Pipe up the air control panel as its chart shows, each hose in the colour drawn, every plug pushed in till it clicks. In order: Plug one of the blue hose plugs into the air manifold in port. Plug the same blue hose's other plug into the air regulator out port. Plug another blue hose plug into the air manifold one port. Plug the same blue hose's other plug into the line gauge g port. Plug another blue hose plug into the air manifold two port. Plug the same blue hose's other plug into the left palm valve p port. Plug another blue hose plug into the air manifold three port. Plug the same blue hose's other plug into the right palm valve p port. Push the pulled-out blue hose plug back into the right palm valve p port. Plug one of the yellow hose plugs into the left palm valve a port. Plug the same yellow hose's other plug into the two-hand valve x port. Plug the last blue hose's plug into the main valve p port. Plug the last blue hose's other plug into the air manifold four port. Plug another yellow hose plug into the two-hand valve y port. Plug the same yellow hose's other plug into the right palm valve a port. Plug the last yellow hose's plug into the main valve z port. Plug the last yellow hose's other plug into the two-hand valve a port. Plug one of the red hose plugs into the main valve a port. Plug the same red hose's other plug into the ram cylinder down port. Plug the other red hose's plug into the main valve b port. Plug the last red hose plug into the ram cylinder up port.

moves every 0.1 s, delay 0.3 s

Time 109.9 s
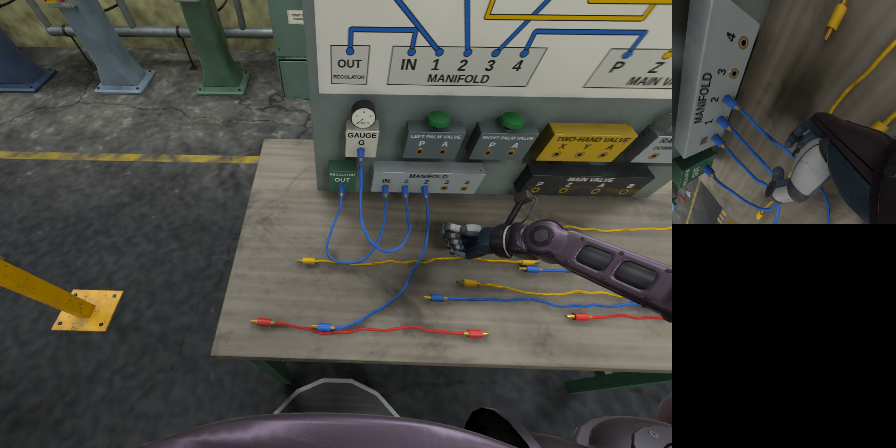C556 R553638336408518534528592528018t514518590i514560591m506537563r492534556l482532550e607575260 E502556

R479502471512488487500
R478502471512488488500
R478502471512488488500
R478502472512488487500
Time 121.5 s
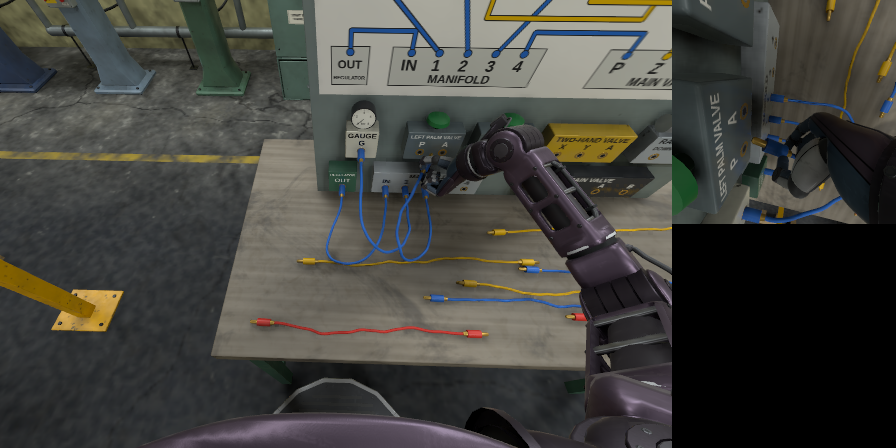C556 R541616363425530559525595483000t514532589i515551590m506538552r491536547l481535542e588592278 E502556

R499499507
R500499506
R499499504
hold
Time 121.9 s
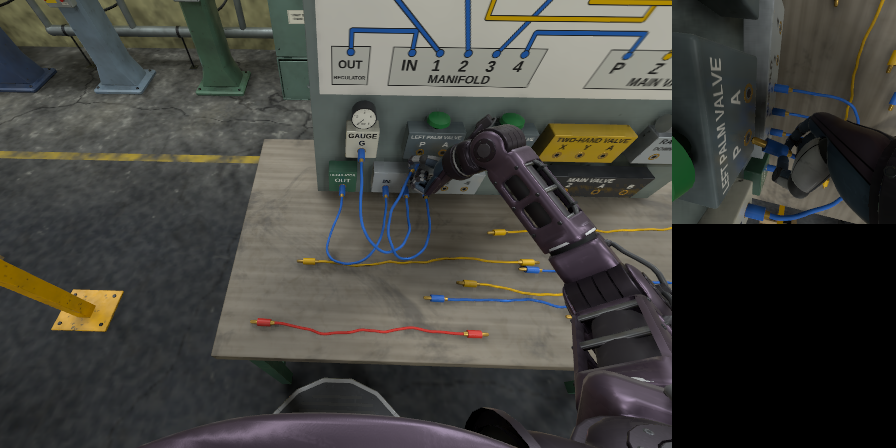C556 R536618365425530559525595483000t515532589i515551590m506538552r491536547l481535542e585593281 E502556

hold
hold
R506496499499501500500e508492500
R512492499498501500500e512486500
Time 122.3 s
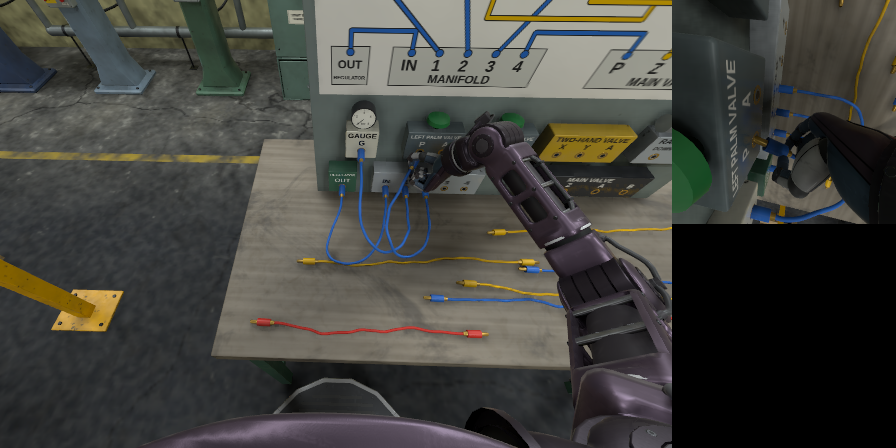C556 R536618367425530559525595483000t515533589i515551590m506538552r491536547l481535542e584593282 E502556

R516489499497501500500e512484500
R516489499497501500500e510485501
R511492504498501500500t504521485i505477485e506487504
R507497507498501499500t505517487i504481487r500501500e502489506
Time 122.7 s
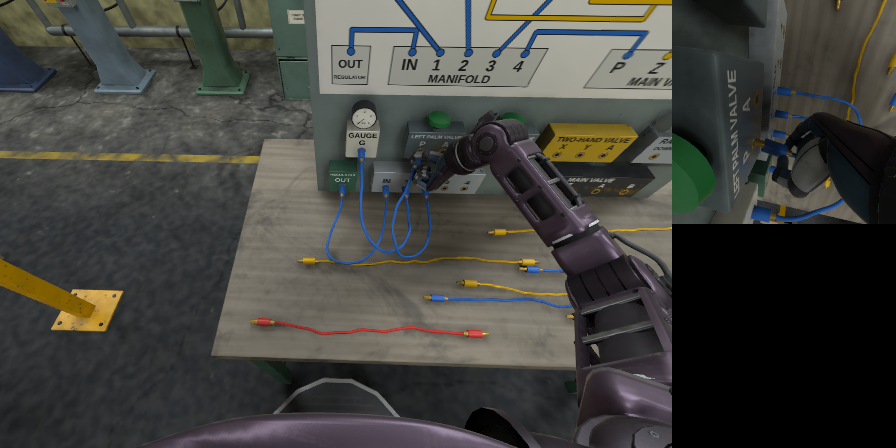C556 R538617367425531559525595482000t515533589i515551591m506538552r491536547l481535542e586590282 E502556

R506498510498502499500t505518486e499490508
R506498513498502500500i505480486e498490509
R506499516498502500500t505519485i505479485e496491510
R507499518498502500500i505479484e495491511
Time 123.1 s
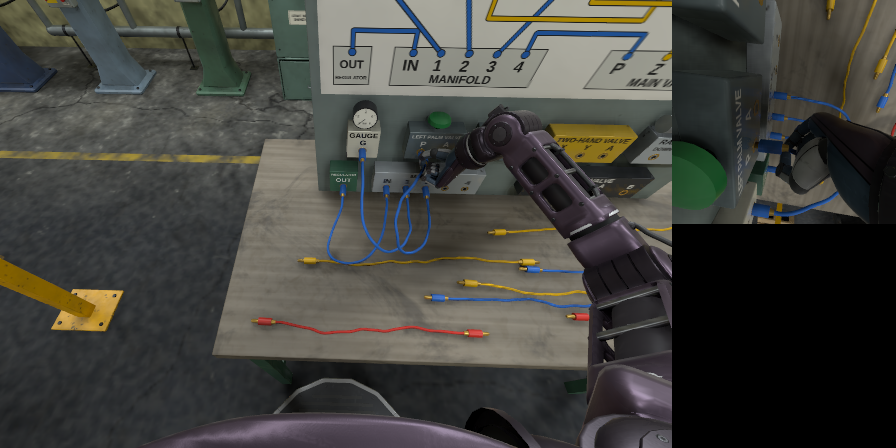C556 R541615367425533557525594477000t514539588i516546590m506538552r491536547l481535542e589586284 E502556

R507499519498502500500i505478484e495490511
R507499520498502500500e496490510
R501504505500500500500t506518484e502502497
R502504503
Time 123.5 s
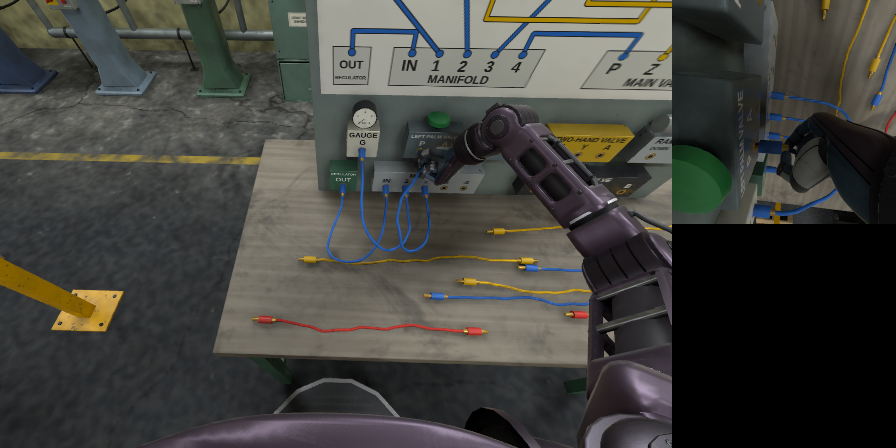C556 R541615369426536556524593473000t513540588i516547590m506538553r491536546l481535542e588583289 E502556

Ri506478483
Rt506520483i505478482
hold
Rt507520482
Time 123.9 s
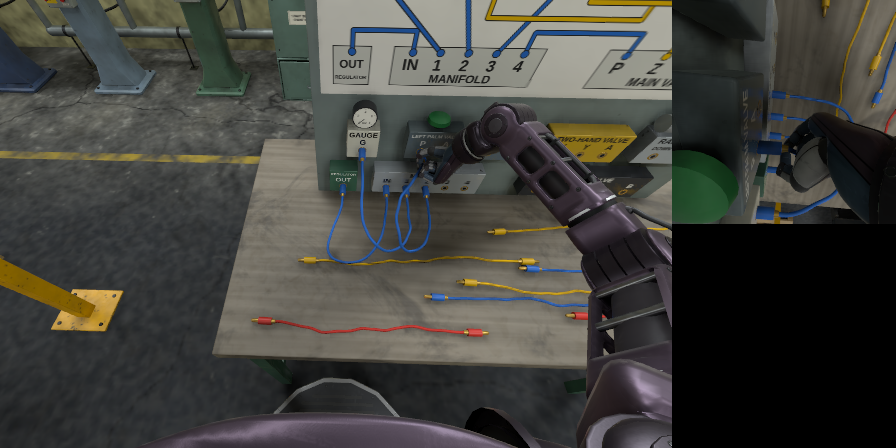C556 R540616368425536556523593471000t513540589i516545591m506538552r491536547l481535542e588583287 E502556

R502499502t508521482i506478481
R501499501
R500500500
Rt509521481i506478480
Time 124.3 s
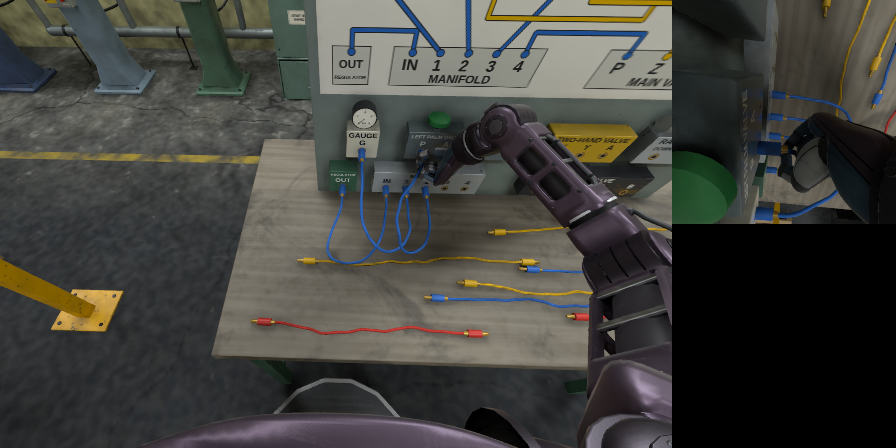C556 R541615368425536556524593472000t511540590i516544591m506538552r491536547l481535542e588583287 E502556

R500499499t510520483
R500499499
R499500499i505480482
Rt510517485i505482483l500500501
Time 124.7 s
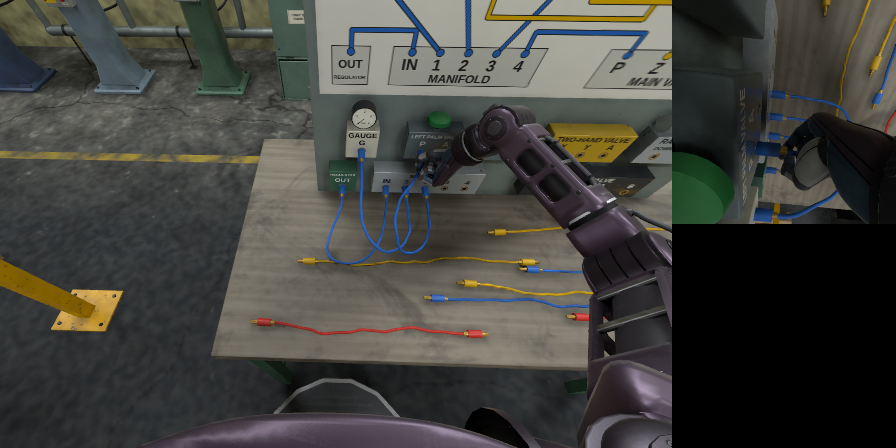C556 R540616367425536556524593471000t510543588i516540590m506538551r491536547l481535542e588583286 E502556

Rt507505495i502493492m500500503r500499503l501499503
Rt504487502i499511500m500499508r500497504l501498506
Rt501475503i497521502m500499507r500499506l501498506
R501499498t504473503i497521501m499500511r500499504
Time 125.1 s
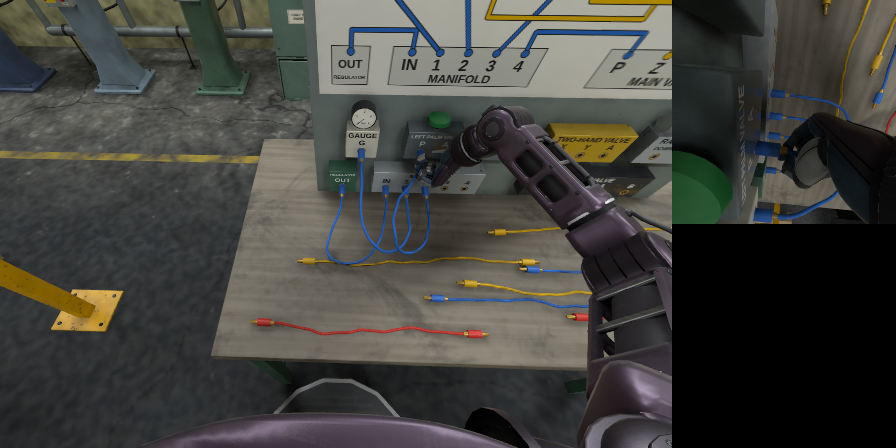C556 R539616367425536556524593472000t510545587i517538590m506538551r491536547l481535543e587583286 E502556

Rt504481502i497517500m499501509
Rt503494500i499505500m499501508r500500503l500500501
Ri500499500m500502506r500500503l500500501
hold
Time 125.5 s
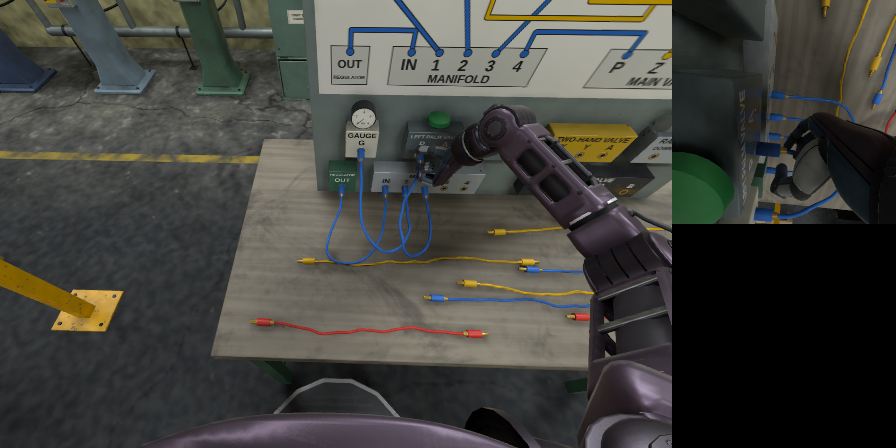C556 R540616367426536556524593472014t512520591i514559591m505536560r492534553l482533549e587583286 E502556

Rt500501500
Rm500502503
Rm500502502
hold
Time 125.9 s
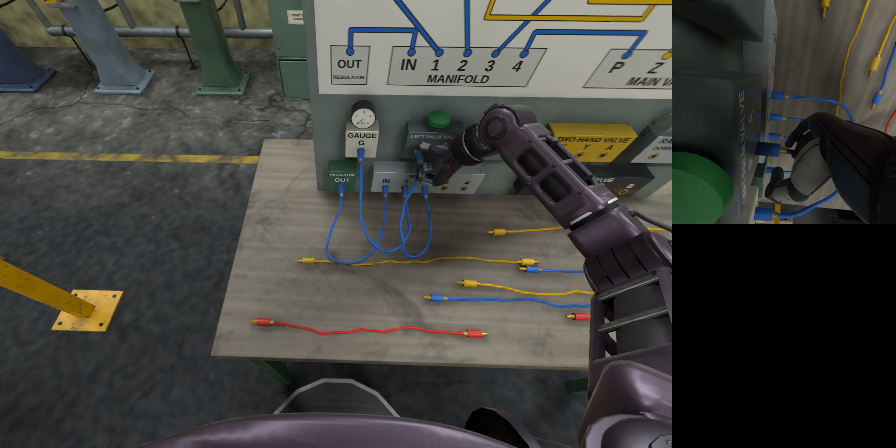C556 R540615367426536556524593472018t514518591i514561591m505536564r492534556l482533550e587583286 E502556

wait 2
R497502500501500500500m499502502
R499502502504499500500
R502502504507499499500
R504502506508499499500m500501502
R504502507508499499500
R502502506506500500500
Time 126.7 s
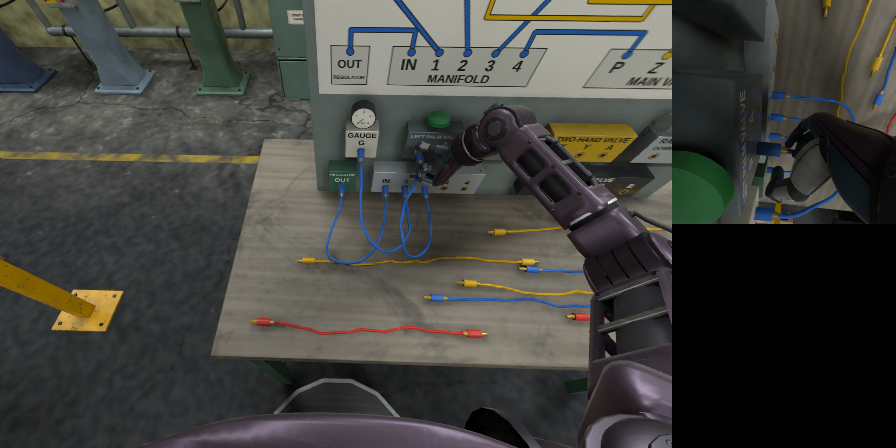C556 R540616368425535557524593474017t514519591i514561591m505537563r492534556l482533550e588583286 E502556

Rm500500501
hold
R498500500t500505500i500495500m500499500
Rm500499499
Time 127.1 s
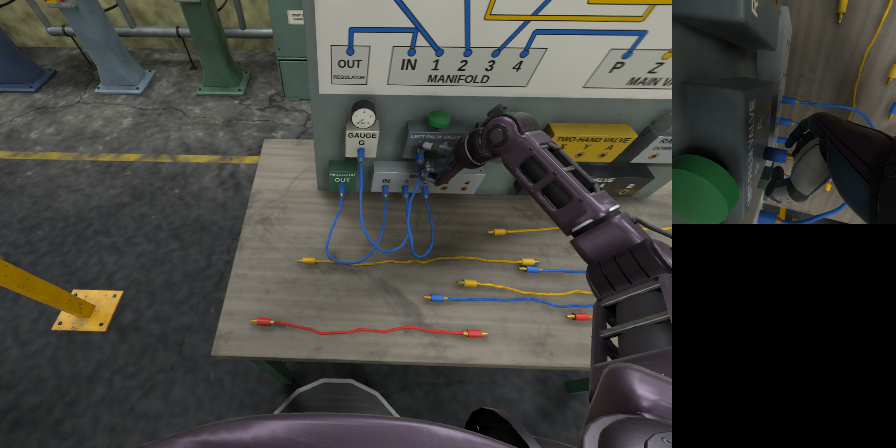C556 R542616370425530559525595483018t514519591i514561591m505537564r492534556l482533550e588584284 E502556

Ri500495500
Ri500495500
Rt500501500i500495500
Rt500502500i500495500
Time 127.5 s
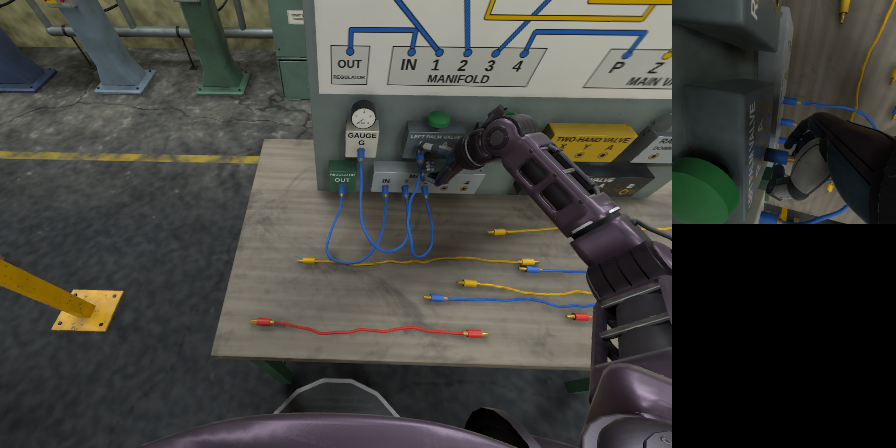C556 R542616370425530559525595484012t514522591i514557592m505537563r492534555l482533550e588584284 E502556

Rt501503500i501495500
Rt500503500i500499500
Rt500501500
Rt501508496i502490495m500500499r500500499l500500499
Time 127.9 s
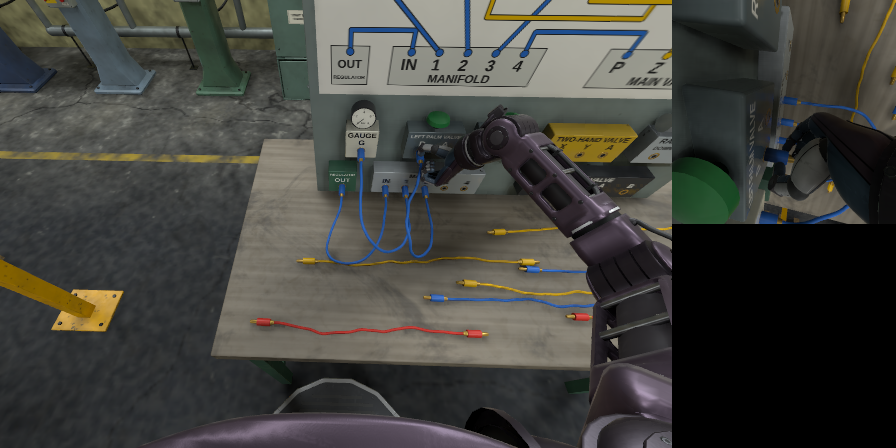C556 R542616370425530559525595484007t514525591i515552592m505536562r492534555l482533550e588584284 E502556

Rt502517490i504481488m500500497r500500497l500500498
Rt503524484i505476482l501500498
Ri505477482m500500497r500500498l501501498
R499500501501500500500m500500497r500500498l501501498
R499500503502499500500i505477482r500500498l500500498
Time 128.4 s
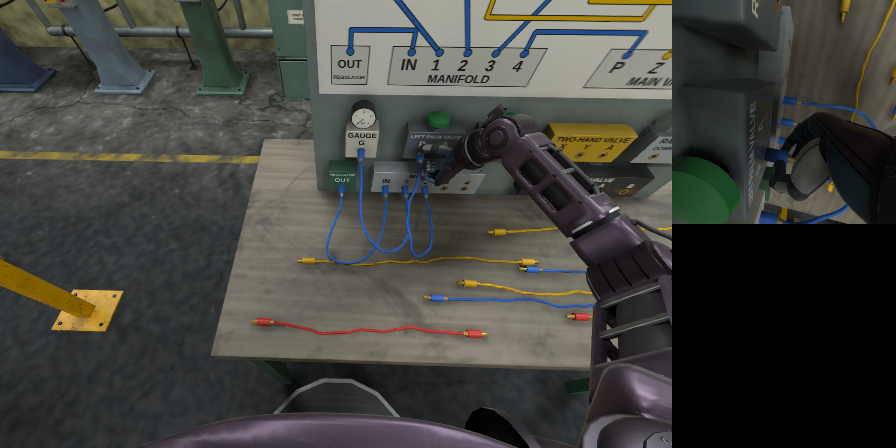C556 R542616370425529559525596484004t515526591i516550592m505536560r492534553l482533549e589584284 E502556

R499500504t504525483m500500497r500500498l500500498
R499501505499500500500i506476481r500500498l500500498
R499501509497501500500
R499501512496502500500i506475481m500500498r500501498l500501498
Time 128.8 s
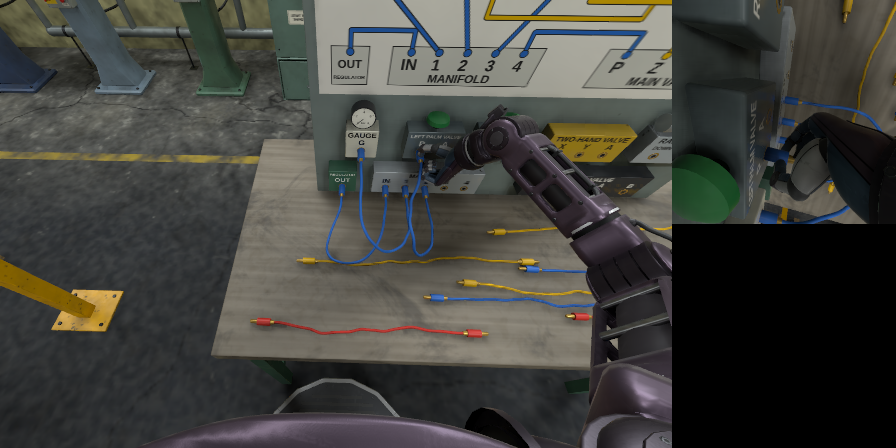C556 R542616371425528559525596486003t514527591i515550592m505536557r492534551l482534546e589585284 E502556

R499501513496502500500
R499501514496501500500
Rm500501499r500501499l500501499
hold
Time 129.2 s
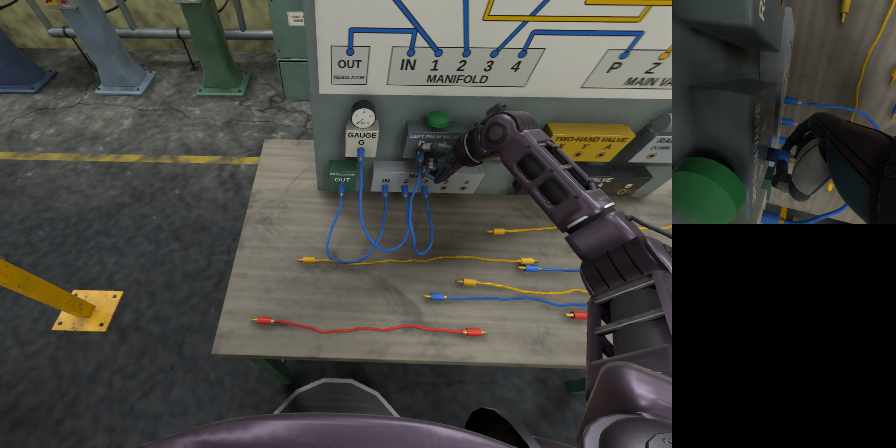C556 R542616373425530559525595482003t512528590i515551593m505536554r492534549l482534544e587584287 E502556

hold
R498502503503500499500
R498502496506499499500
R498502494505499500500
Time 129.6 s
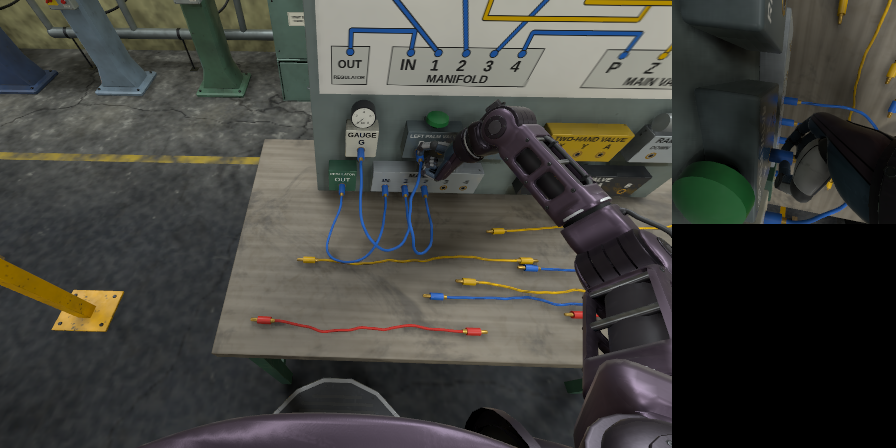C556 R542616374425532558525595480003t510529589i515551593m505537553r492535548l482535543e586584289 E502556

R498502495
R498501496
hold
Rt505525482i506475479r499501499
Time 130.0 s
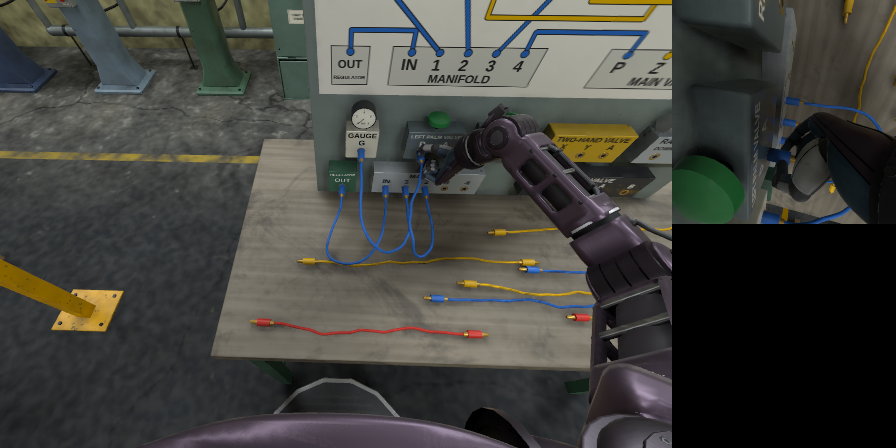C556 R542616370425528560525596486003t513528591i515550593m505537553r492535547l482535543e588585283 E502556

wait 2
Rt505523485i505477483r500500501
Rt503512494i502489492m500500504r500499503l501498502
Rt501496499i499504498m500498507r500498507l500499504
Rt501491500i499511499m500500506r500499505l500499504
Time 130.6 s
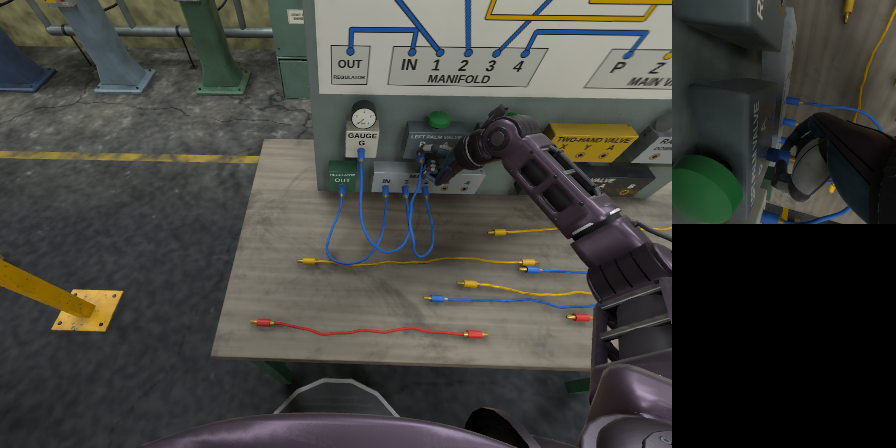C557 R542616370425528560525596486003t513528591i515550593m505537553r491536547l482535543e589585283 E502556

Rt501490501i499512500m500500503l500499503
Rt500493500i499508500m500501503r500500502l500500502
Rt500498500i500502500r500500503
Rm500500502l500500501
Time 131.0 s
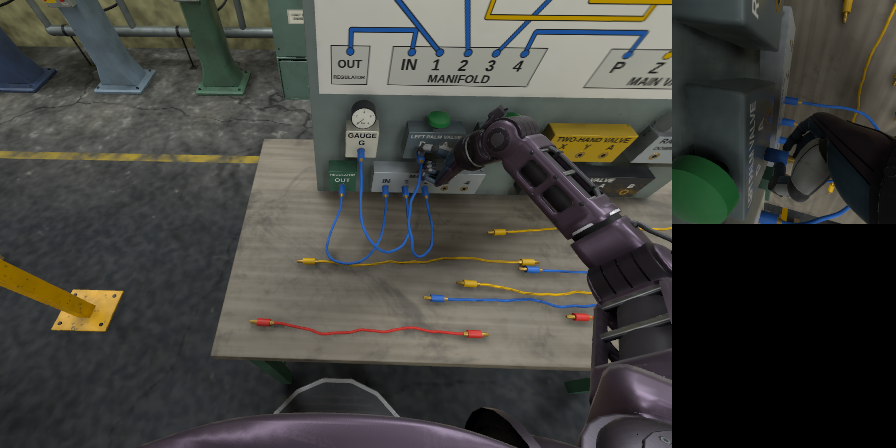C556 R542616370425529560525596486012t514522591i514557591m505536560r491534553l482534547e589585283 E502556

R504497495t500501500i500499500r500500503l500500501
R514493488501499499500
R518489481503497497500l501500501
R514486477506493494500r500500499
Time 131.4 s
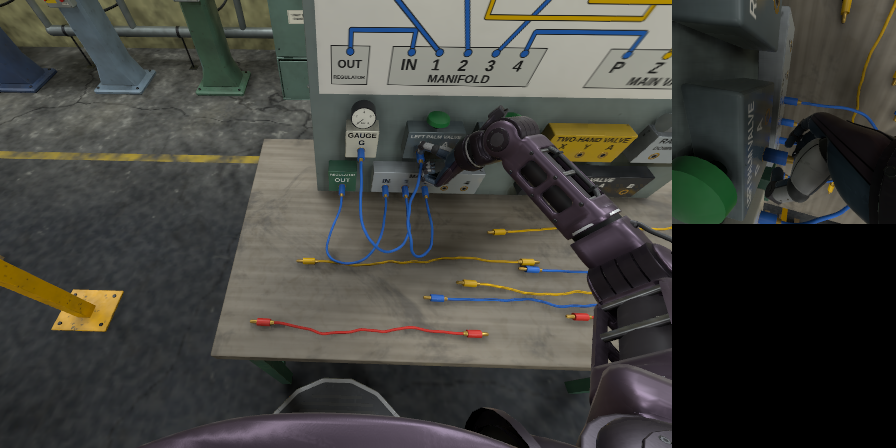C556 R542616370425529560525596485018t514518591i514561592m505537562r491534555l481534548e589585283 E502556

R507485476508489492500
R503484476509487490500l500499501
R499484477510486489500
R496485479510486489500
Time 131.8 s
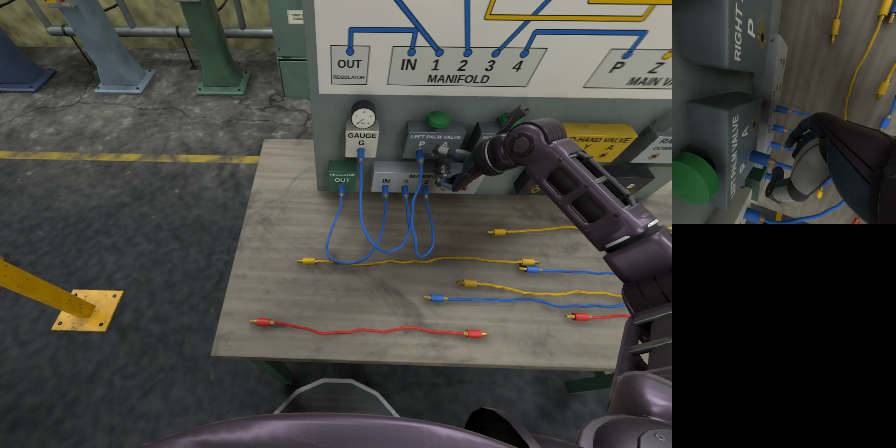C556 R548612362423530556531595492017t514519591i514560591m505537562r491534556l482534549e595583277 E502556

R492486481510486489500
R490486483511486489500
R487486485511486489500
R486487487510486489500
